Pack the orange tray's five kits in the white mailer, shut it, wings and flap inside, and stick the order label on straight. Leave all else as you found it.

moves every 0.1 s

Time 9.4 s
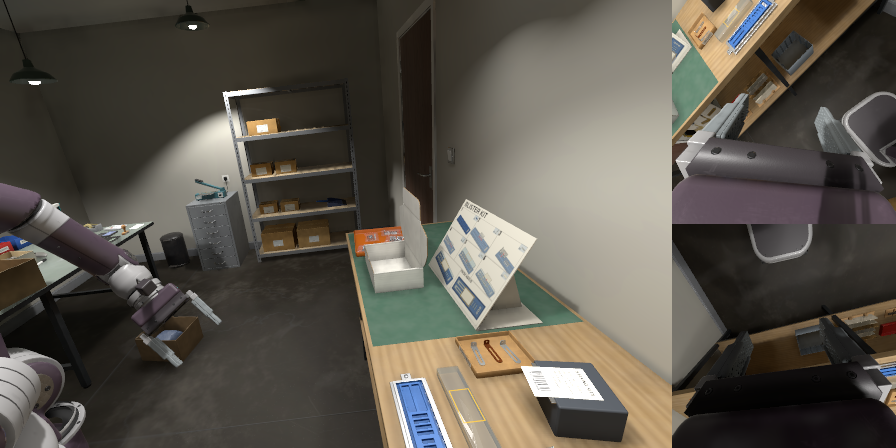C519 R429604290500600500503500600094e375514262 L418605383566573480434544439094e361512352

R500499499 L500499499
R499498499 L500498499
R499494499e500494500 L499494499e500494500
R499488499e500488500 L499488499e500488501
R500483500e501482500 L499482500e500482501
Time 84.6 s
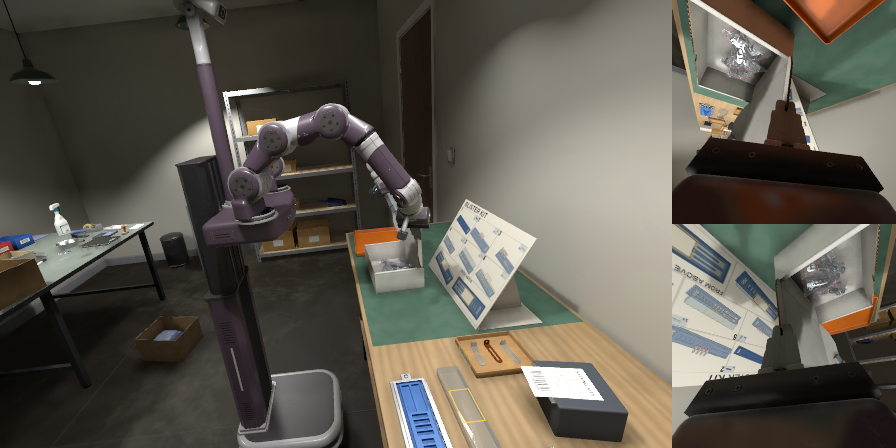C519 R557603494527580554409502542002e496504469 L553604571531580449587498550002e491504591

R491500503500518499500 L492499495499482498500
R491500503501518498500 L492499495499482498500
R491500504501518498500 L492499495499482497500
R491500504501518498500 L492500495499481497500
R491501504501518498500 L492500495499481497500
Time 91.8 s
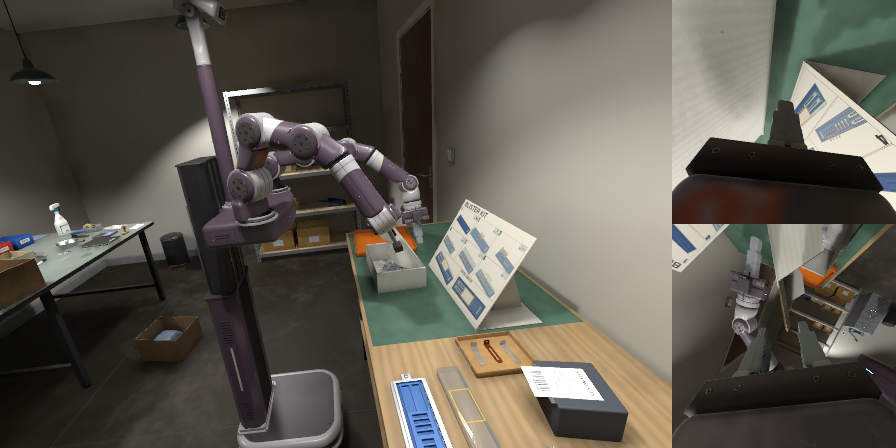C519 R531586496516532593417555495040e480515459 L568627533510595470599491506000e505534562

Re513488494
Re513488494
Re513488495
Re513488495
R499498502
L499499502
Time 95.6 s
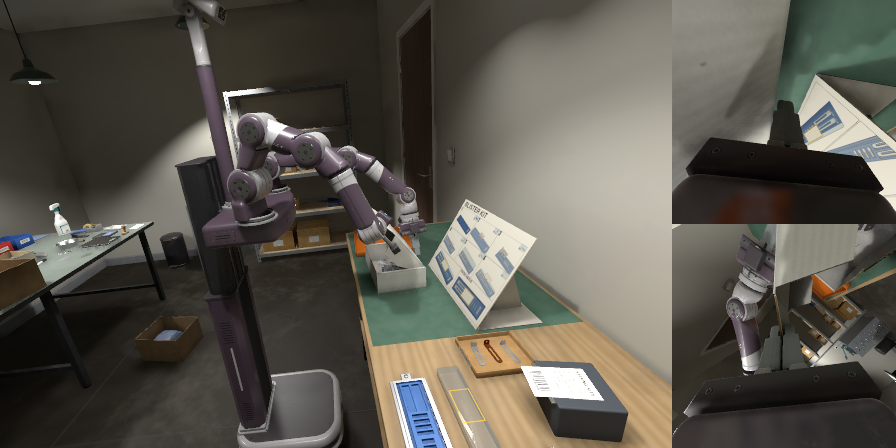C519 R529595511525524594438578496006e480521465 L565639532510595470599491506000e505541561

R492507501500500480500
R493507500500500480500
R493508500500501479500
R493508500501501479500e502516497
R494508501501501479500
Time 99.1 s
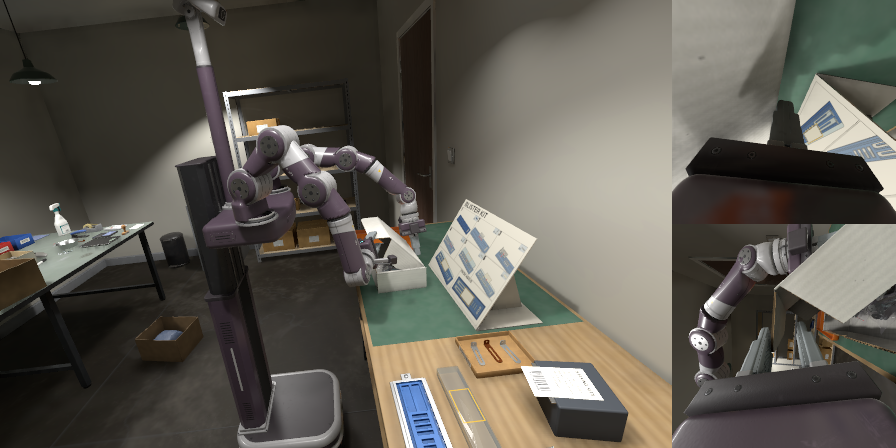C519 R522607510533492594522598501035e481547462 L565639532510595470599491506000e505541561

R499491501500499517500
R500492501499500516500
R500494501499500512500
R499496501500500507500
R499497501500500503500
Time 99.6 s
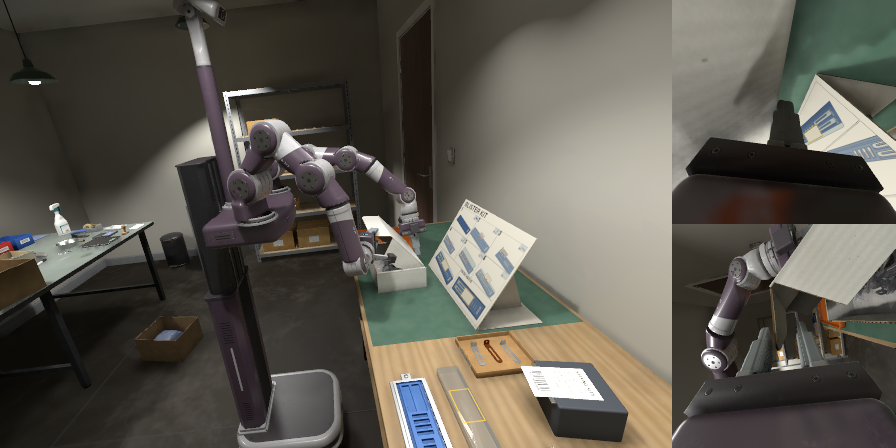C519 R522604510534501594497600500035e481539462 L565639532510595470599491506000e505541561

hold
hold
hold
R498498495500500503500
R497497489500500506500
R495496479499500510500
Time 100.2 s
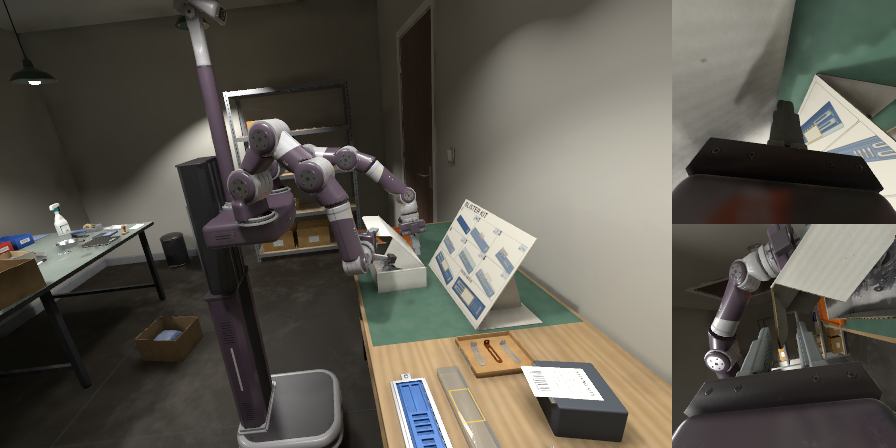C519 R522603508534503594492600500035e480537461 L565639532510595470599491506000e505541561

R494494473498501514540
R497489475497502517540
R501485482496502518540
R505482489494502517526
R508480494493503517500
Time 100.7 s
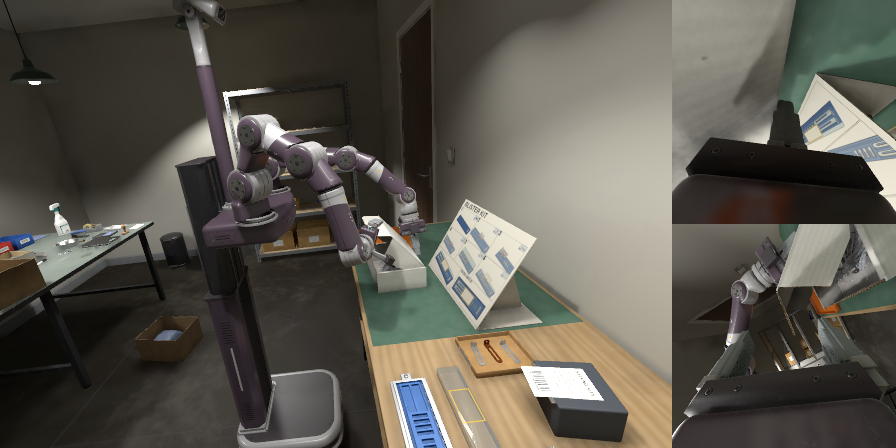C519 R522598497534519592464593494094e477524456 L565639532510595470599491506000e505541561

R509478496493503517500
R508479497493503517500
R507479496493503516500
R507479496493503516500
R507483499493503516500
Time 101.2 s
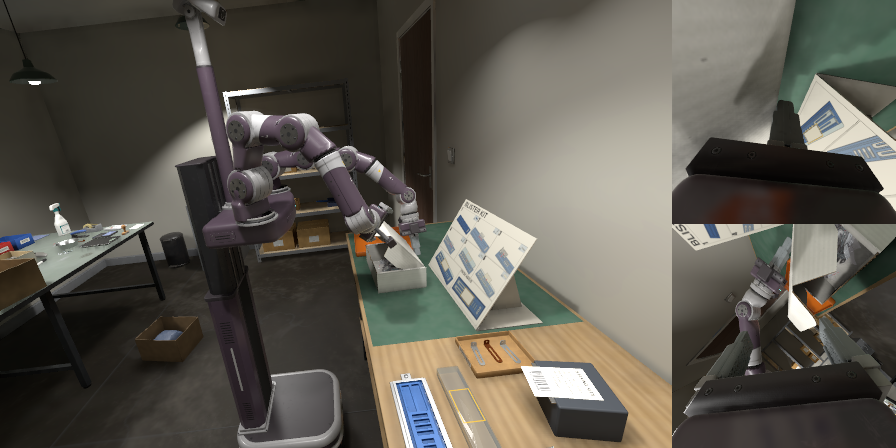C519 R527588494531540586437577486094e473507460 L565639532510595470599491506000e505541561

R507487504493503516500
R505494511493503516500
R504500517493502517500
R503505521493503517500
R503507522493503516500
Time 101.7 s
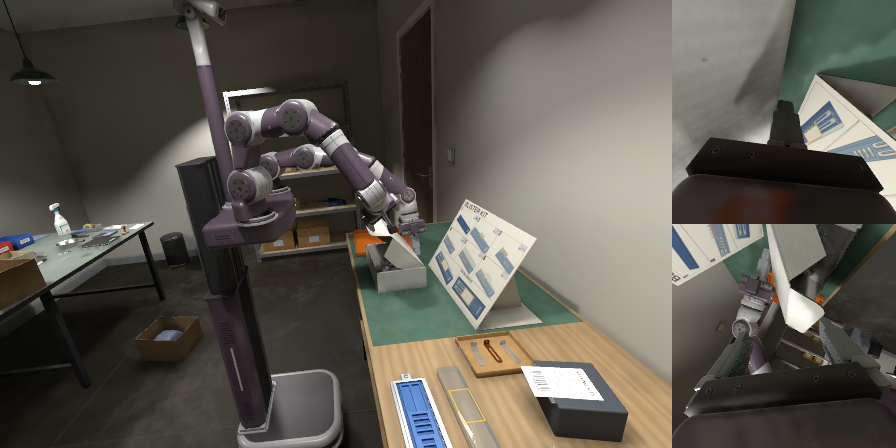C519 R530586500519559578416552482094e475499467 L565639532510595470599491506000e505541561

R502508523493503516500
R502508522493503516500
R501507522493504517500
R501507522493504517500
R502507522493503516500
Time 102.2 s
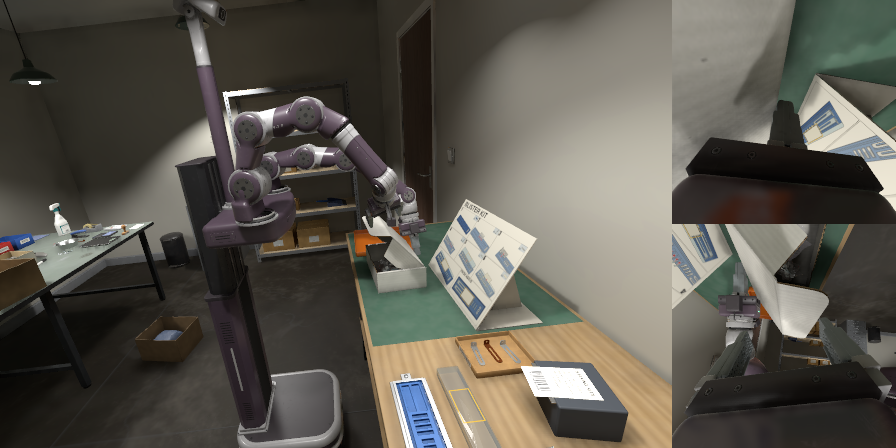C519 R531590512504572569404522482094e481499475 L565639532510595470599491506000e505541561

R502507522493503516500
R501507523493503517500
R501507523493504516500
R501507522493504516500
R501506522493503516500
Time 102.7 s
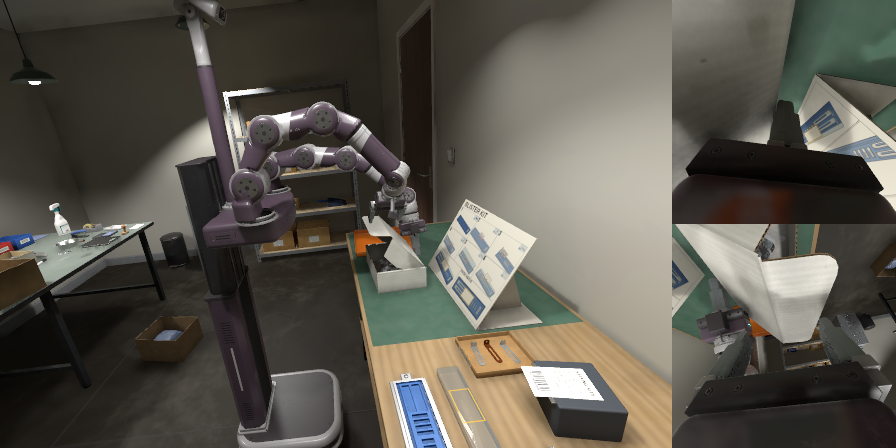C519 R533595523484579559401490487094e490503484 L565639532510595470599491506000e505541561

R501506523494503516500
R501505522494503515500
R500504516495503512500
R500503510497502507500
R499501505499501503500
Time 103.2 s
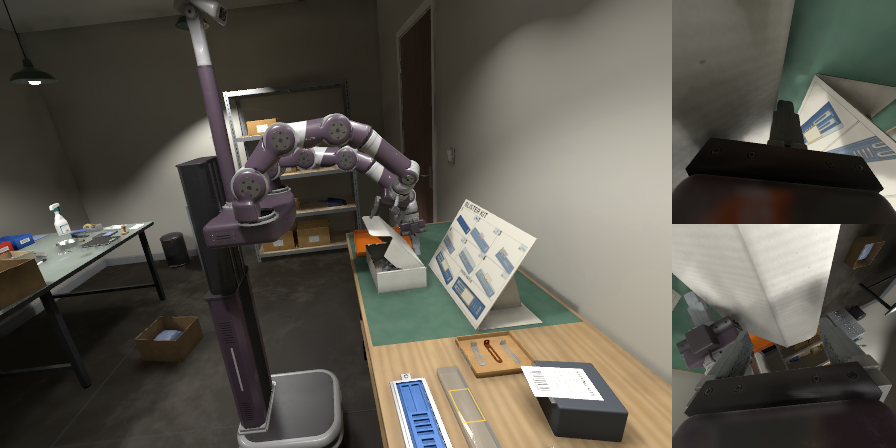C519 R534597533468579552406466494094e497511492 L565639532510595470599491506000e505541561

hold
hold
hold
hold
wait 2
R499499499
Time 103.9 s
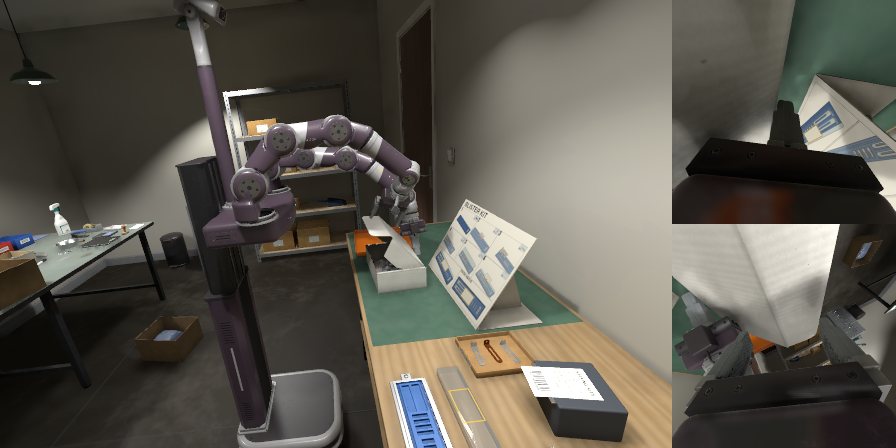C519 R534598533467579552406465494094e497512492 L565639532510595470599491506000e505541561

hold
hold
hold
R498507499
R497515498501500499500
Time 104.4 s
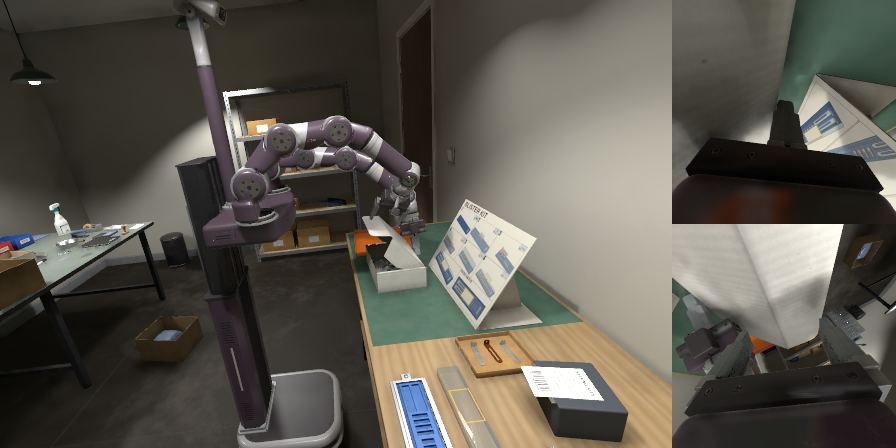C519 R534599533467579552406465494094e497512492 L565639532510595470599491506000e505541561

R494519498501500496500
R492519499501500492500
R490517500501500487500
R490516500501500482500
R491516499501500480500
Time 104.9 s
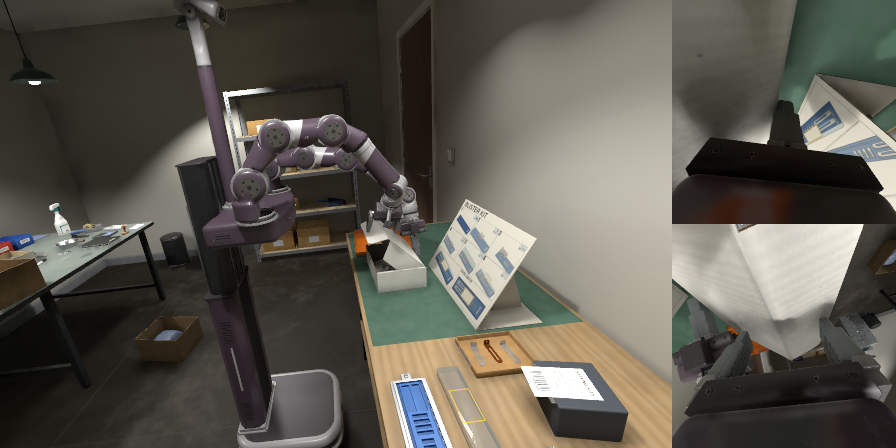C519 R530609532485583554401486493094e494511491 L565639532510595470599491506000e505541561

R493518499501500480500
R497520500500500481500
R500521500500500484500
R507519500500500493500
R514518500499500502500
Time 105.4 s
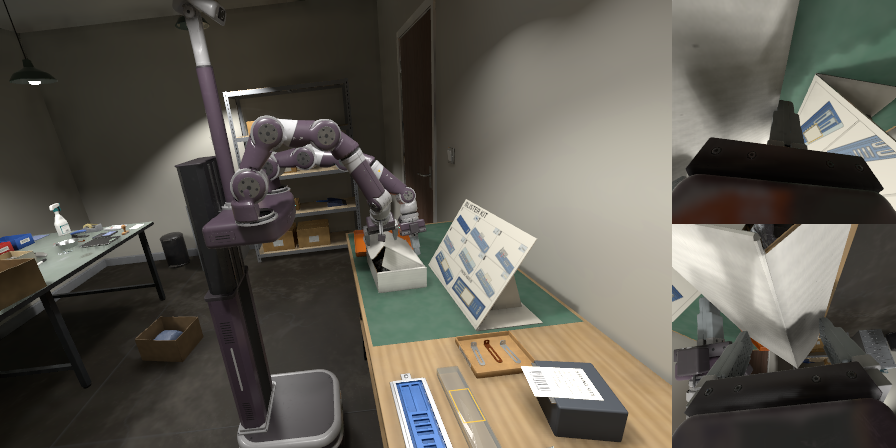C519 R530619532504583556401510493094e489514492 L565638532510595470599491506000e505541561

R515517500499500506500
R510517500499501505500
R502517500500501497500
R496517500501500489500 L497499500499501500500
R493515500501500488500
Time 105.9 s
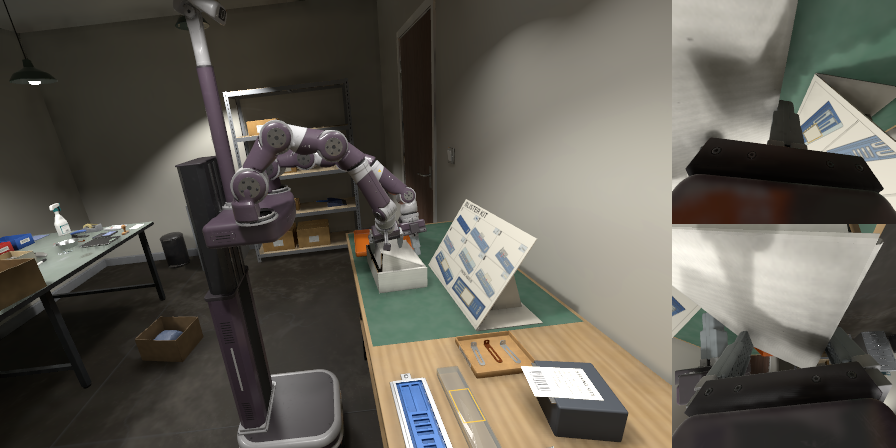C519 R534627532505583556401510494094e493522492 L565639532510595469599491506000e505541561

R494510500500500492500
R496505500499500497500
hold
R497501500
hold
R497501500500500500500
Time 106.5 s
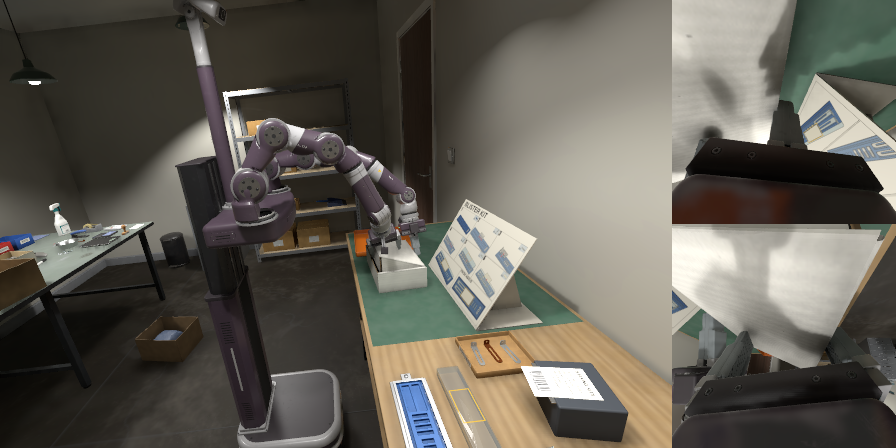C519 R533630532512582556402519494094e490523492 L565639532510595469599491506000e505541561

R497500500500500498500
R496499500500500496500
R496497500500499491500
R495495500501499487500
R489493499501500488500
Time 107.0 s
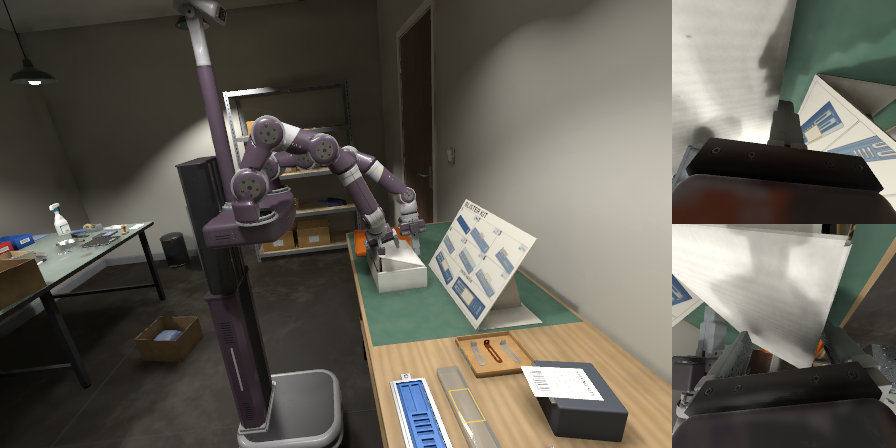C519 R532629532521580556405530493094e484523491 L565639532510595469599491506000e505541561

R482492498500500492500
R477493498
R474497499500500498500
R479509499
R486520500e505514502
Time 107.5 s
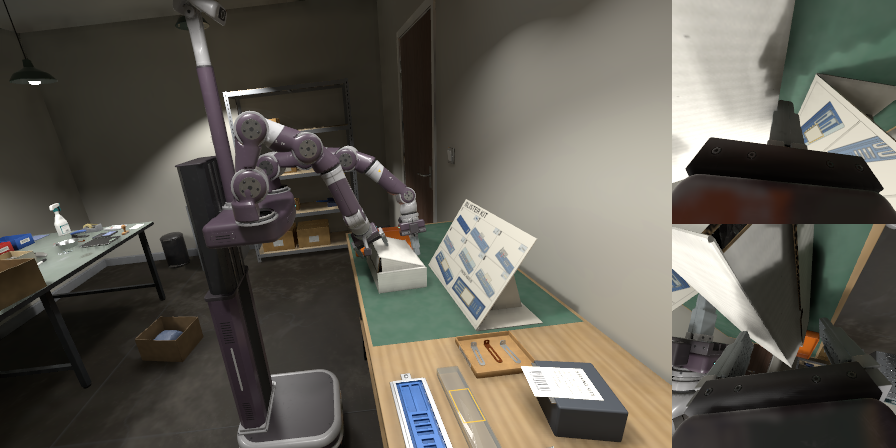C519 R521628531528578556408538494094e474522490 L565639532510595469599491506000e505541561

R492524500e514516503
R494524500
R496519500
R497512500e508510501
R497506500
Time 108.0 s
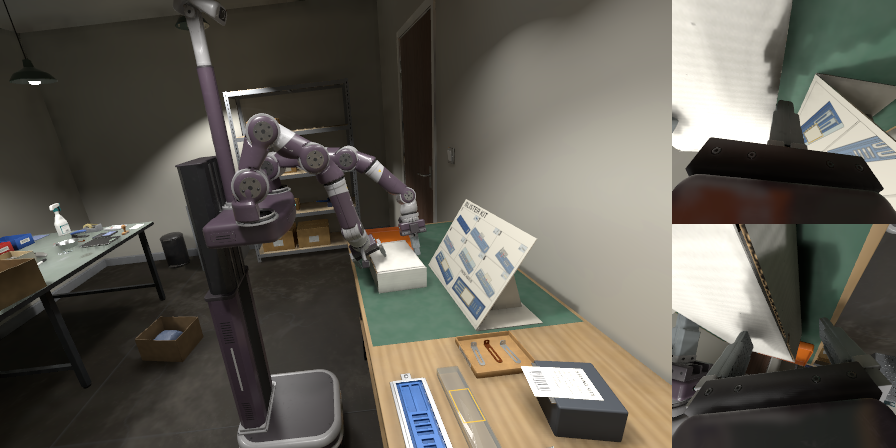C519 R520639531528577557408538493094e478529492 L565639532510595469599491506000e505541561

R497502500500500501500
hold
R498500500
R498499500 L499497500
R499493500 L500491500
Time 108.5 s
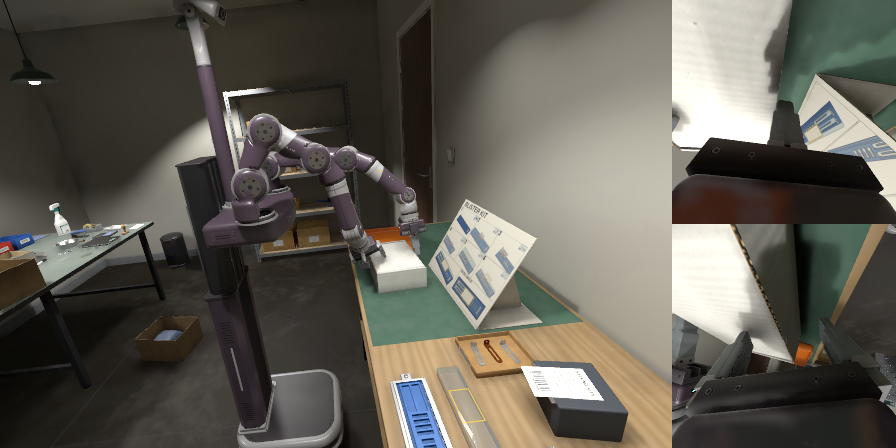C519 R519639531528577557408538494094e479529492 L565638532510595469599491506000e505541561

R499483500 L500483500
R500468500e501470500 L501468498499499500500e500492500
R501458498500500499460 L500459494497497500500
R510460488498502495460 L498463485492494500500
R521469476497504491460 L496476476487492500500
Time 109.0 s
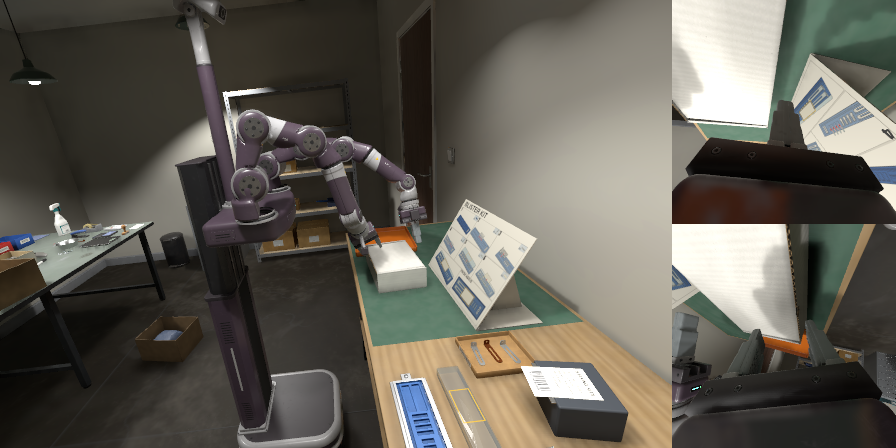C519 R521624529531577555409540494054e476515490 L565624529512593465599492511000e502531561

R530483466496506488476 L498483472485491500500
R535494460495507485500e502503484 L499486472485490501500
R536499458494507484500e508507485 L498486473484490501500
R536499458494508484500e508510485 L498486475485490500500
R535499458494508484500 L498489481489493500500
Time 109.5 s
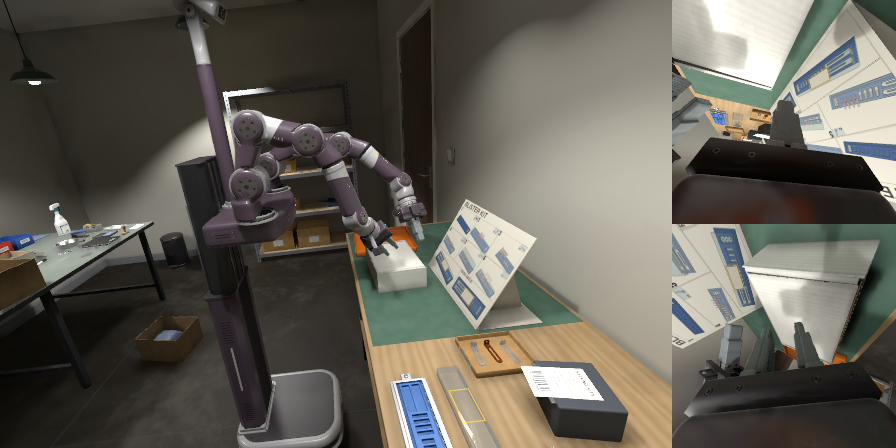C519 R538620509555571545421561500030e477516482 L565616515519581445596497529000e500527560

R535500457493509483500 L498492488492495500500
R535502458493509483500e512520486 L498496494
R534507459493508483500
R535510460494508483500
R533513461494509483500
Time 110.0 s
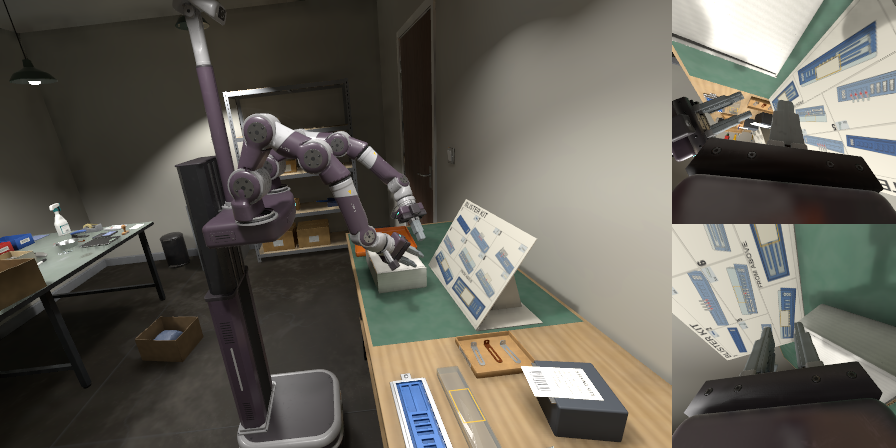C519 R557623488578555530442581501030e482528474 L565615512522577440594500534000e499527560

R531514461494509483500 L499498501
R530515462494509484500
R530516463494508484500
R528516465494508485500
R520512473495507488500
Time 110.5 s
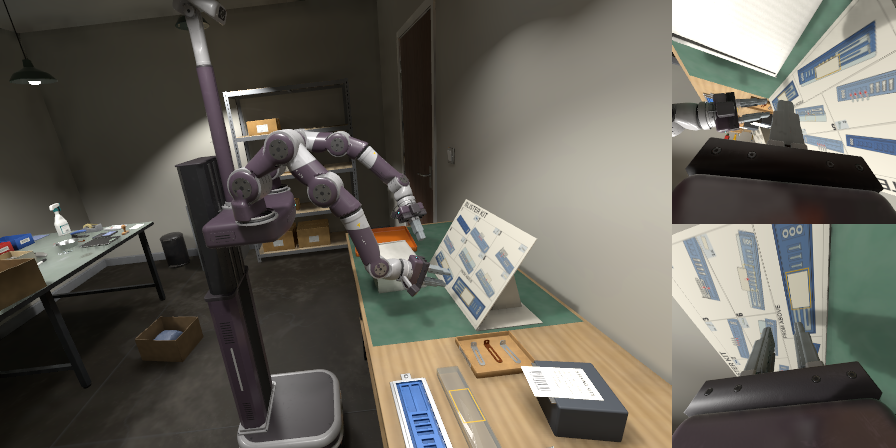C519 R574632469593533514467594499030e487552468 L565614512522577440594500534000e499527560

R512507482497505492500
R505502492498503496500
hold
hold
hold
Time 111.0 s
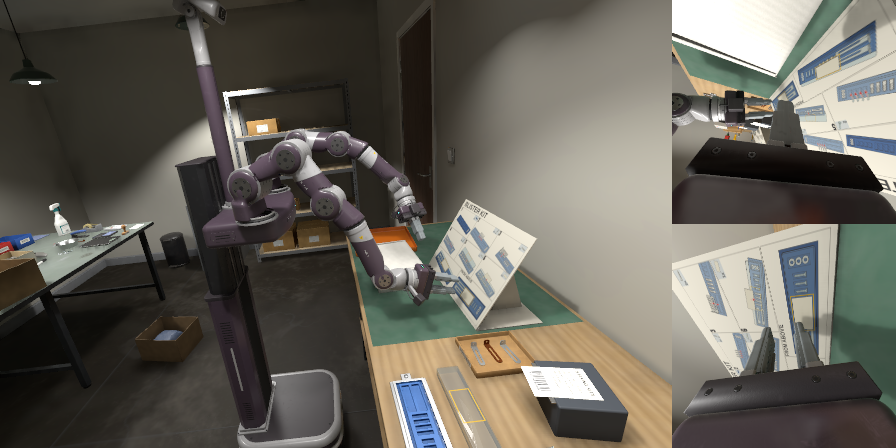C519 R577634465596527509473596497030e487559467 L565614512522577440594500534000e499526560

B501499499
B504493494
B509482484
B515468473
B520457463
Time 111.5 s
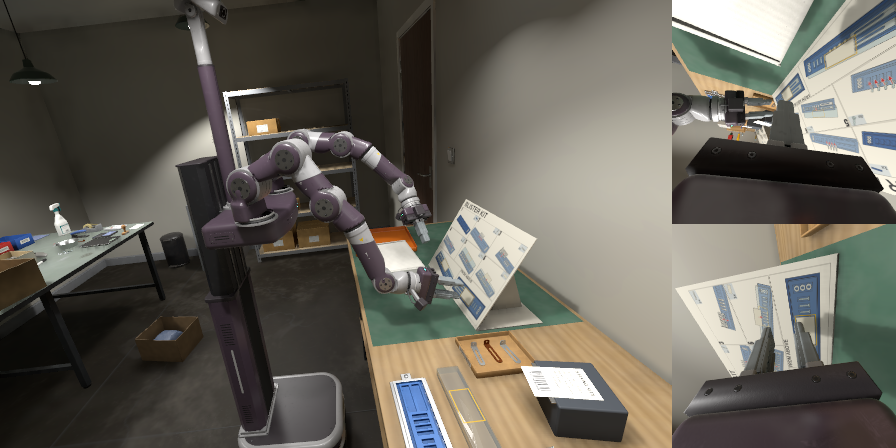C519 R578633453596527504473596498030e488559457 L567614501519576438596500530000e504527549

B524448456
B525444452
B525444452
R497497502 B524448455
B520456462
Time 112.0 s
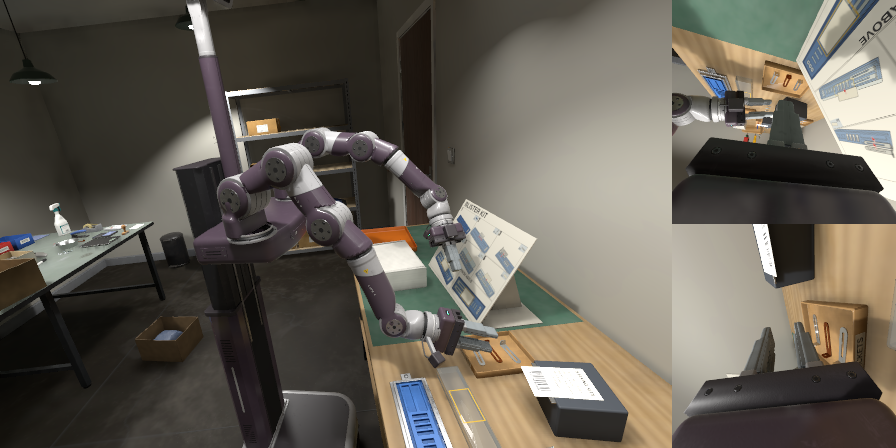C519 R576634396596527489473596503030e488558418 L574615445509577437599500513000e519526506

B515466471
B510479481
hold
hold
hold
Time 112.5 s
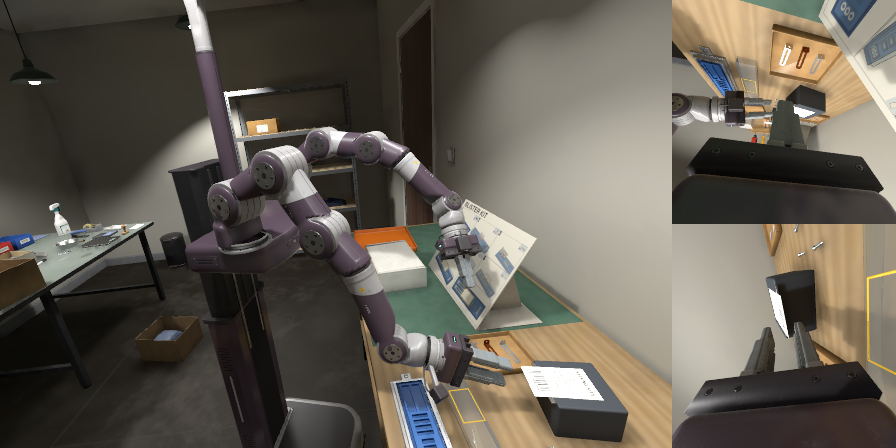C519 R573634378595527483474596505030e487558404 L573614427505577437600500507000e523526491

hold
hold
hold
hold
hold
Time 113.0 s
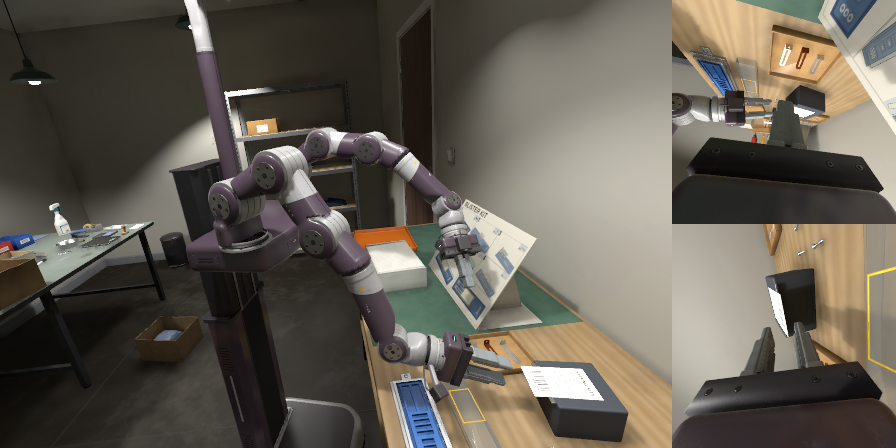C519 R573634378595527483474596505030e487559404 L573615427505577437600500507000e523527490

hold
hold
R506500498
R513502495
R519504494500500499500
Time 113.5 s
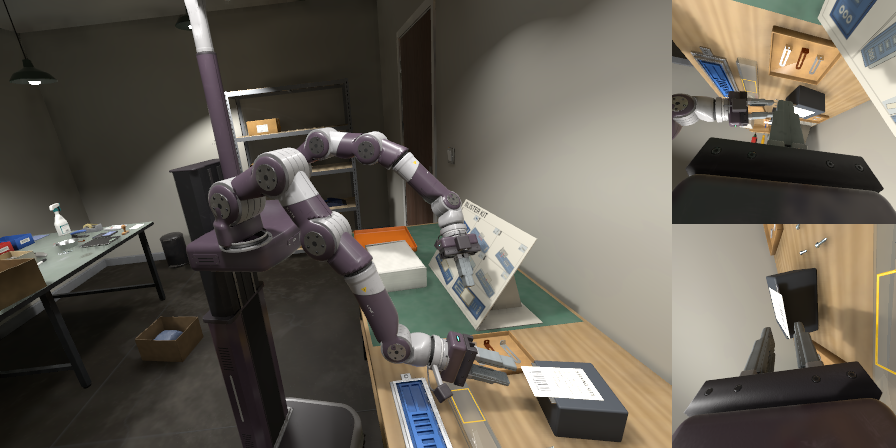C519 R576634377595527483474596505030e488560404 L573614427505577436600500508000e523527491

R522504495
R520504496
R515502498
R508501500
R503499501
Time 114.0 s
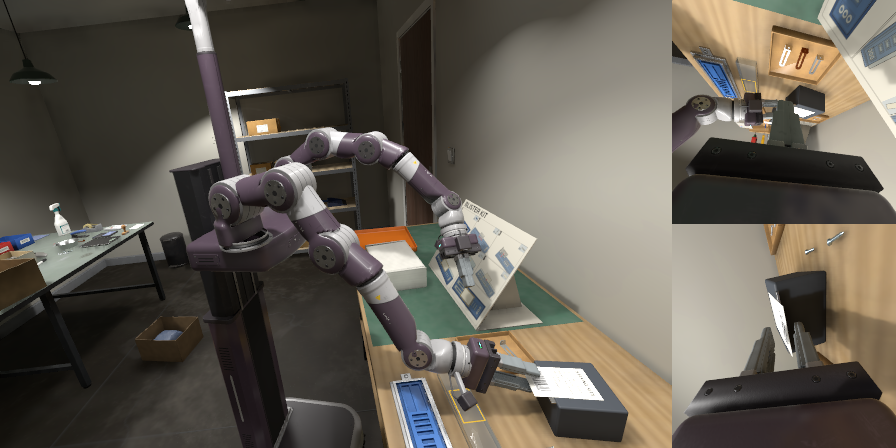C519 R585637375595526483475597505030e491568404 L573614427505577436600500508000e523526491

R500499501
hold
hold
R499499501500499500470
hold
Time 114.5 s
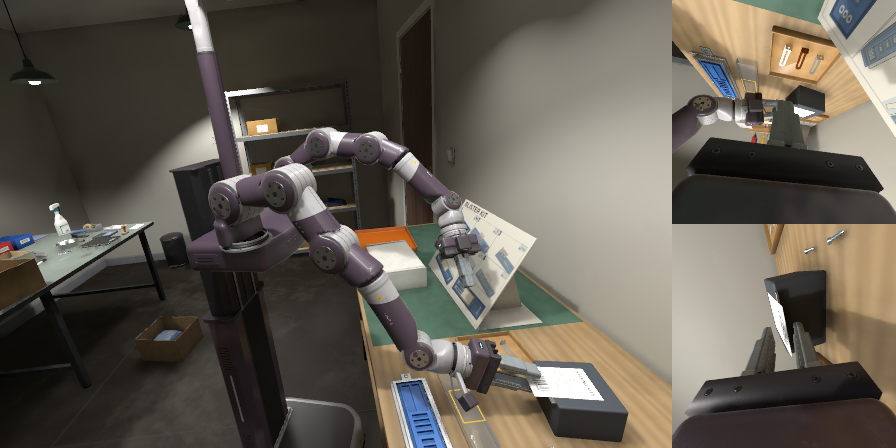C519 R586637375595526484475597505013e491568404 L573614427505577436600500508000e523527491

R499498501500500500500
hold
R498502501
hold
hold
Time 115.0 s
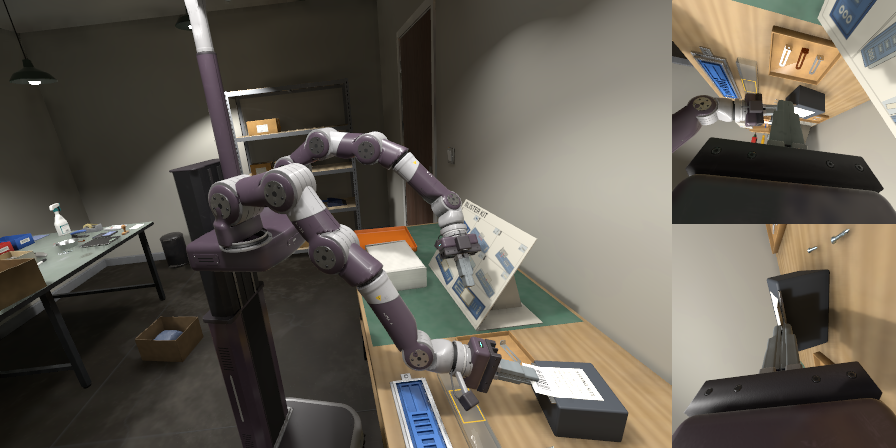C519 R586636375595525483476597504000e491568404 L573614427505577436600500508000e523527491

hold
R498496501
R498489501
R496478501
R494471502
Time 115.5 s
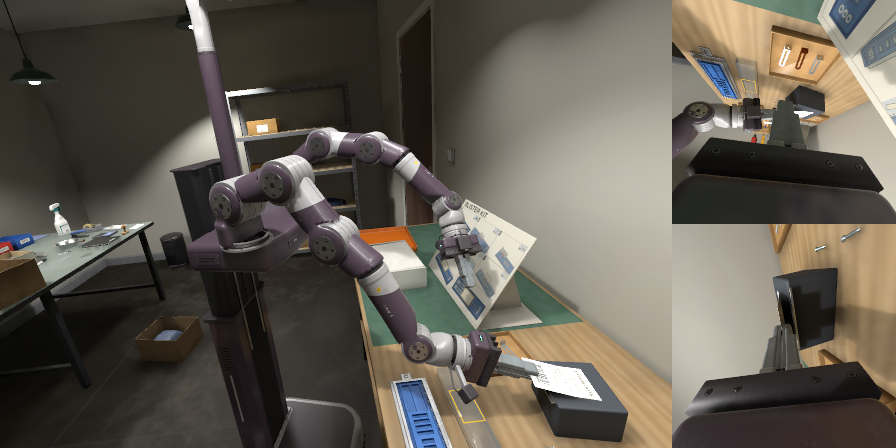C519 R585632375595526483474597505000e491562403 L574615427505577436600500507000e523526491

R489463507500501500500
R484462513500502500500
R477472524500504500500
R471485533500505499500
R467493539500506499500
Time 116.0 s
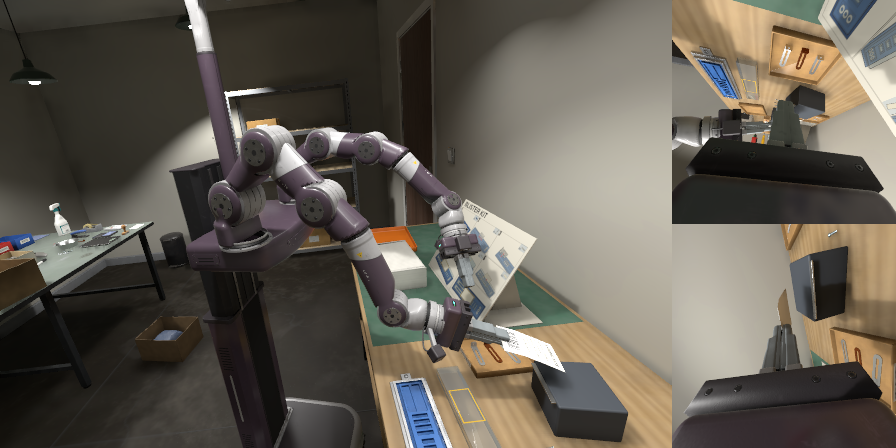C519 R573618385594526477475596507000e487544410 L573614427505577436600500507000e523527491

R466495540499506500500
R466496539499507500500
R466496539500507499500
R466496539500507499500
R467496539500507499500
